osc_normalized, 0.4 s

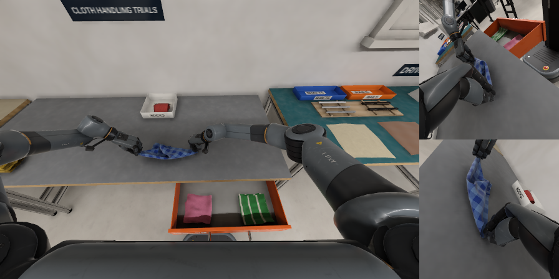R 573 74 816, 0 0 -100, 48 88 0, 0, tips 16 43 123, 24 52 124, 6 49 125, -13 48 121. L 518 383 867, 2 0 -100, 0 100 0, 0, tips 15 -42 124, 24 -49 124, 6 -49 126, -13 -47 121. Base. Head 0 52. Camera 124 0 1484, 62 0 -79, 0 -100 0

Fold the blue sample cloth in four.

[0.000, 0.000, 0.000, 0.000, 0.000, 0.000, 1.00, 0.000, 0.000, 0.000, 0.000, 0.000, 0.000, 0.000, 0.000, 0.000, 0.000, 0.000, 0.000, 0.058, -0.035, 0.092, -0.012, -0.001, 0.000, 1.00, 0.000, 0.000, 0.000, 0.000, 0.000, 0.000, 0.000, 0.000, 0.000, 0.000, 0.000, 0.000, 0.000, 0.000, 0.000, 0.000, 0.000]
